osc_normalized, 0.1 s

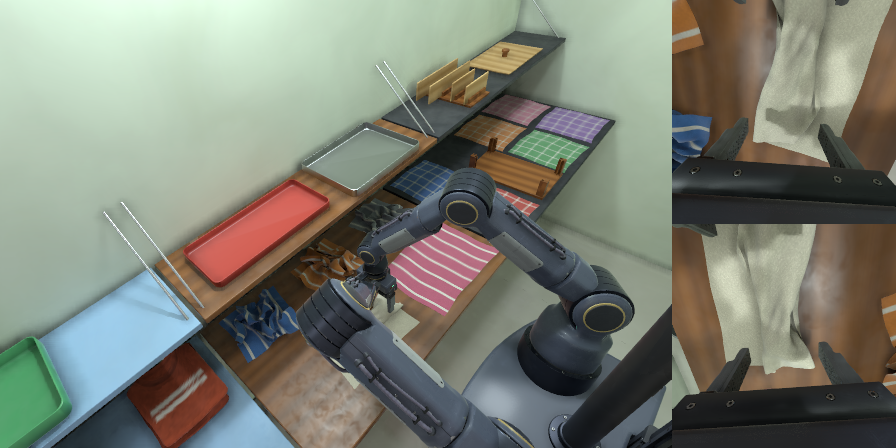R 511 -54 70, -5 0 -100, 100 0 -5, 83. L 499 81 75, 19 0 -98, -98 -1 -19, 86. Base. Camera 80 439 1013, 55 -47 -69, -71 -69 -10

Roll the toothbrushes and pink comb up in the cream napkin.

[-0.002, -0.018, 0.004, 0.001, -0.028, 0.000, -0.64, 0.021, 0.005, -0.010, -0.009, 0.096, 0.001, -0.63, 0.000, 0.000, 0.000]
